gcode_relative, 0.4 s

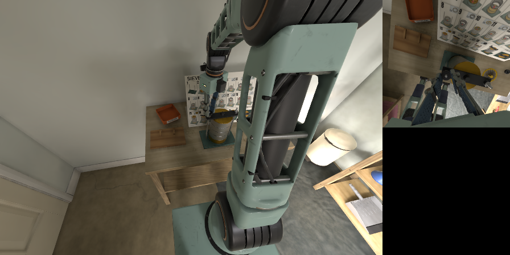R 463 -47 233, -1 0 -100, 51 -86 0, 26. Base. Head -10 50. Camera -4 122 692, 63 -11 -77, -17 -98 0

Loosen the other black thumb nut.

G91 G1 X0.0 Y0.0 Z0.0 A0.1 B0.1 C11.8 S17.0
